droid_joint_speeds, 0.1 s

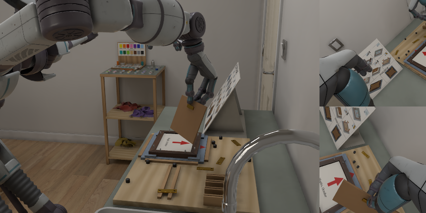R joints 144 26 -111 93 104 -67 30, 741 9 249, -29 -21 -93, 78 51 -35, 0, tips 21 48 153, 29 66 155, 6 67 154. L joints 82 95 -27 119 98 -75 14, 553 475 371, 0 1 -100, -97 25 0, 119, tips 21 14 152, 30 -130 154, 6 -130 154. Torso joints 418. Base. Camera 855 -1153 574, -19 94 -29, 98 19 -2

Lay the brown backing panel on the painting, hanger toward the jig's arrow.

[0.08, -0.34, -0.09, -0.11, 0.22, -0.23, 0.79, 1.00, 0.000, 0.000, 0.000, 0.000, 0.000, 0.000, 0.000, 0.000, 0.000, 0.01, 0.00, 0.01, 0.00, 0.01, 0.00, 0.00, 0.00, 0.000, 0.000, 0.000, 0.000, 0.000, 0.000, 0.000, 0.000, 0.000, -0.004, 0.000, 0.000, 0.00]
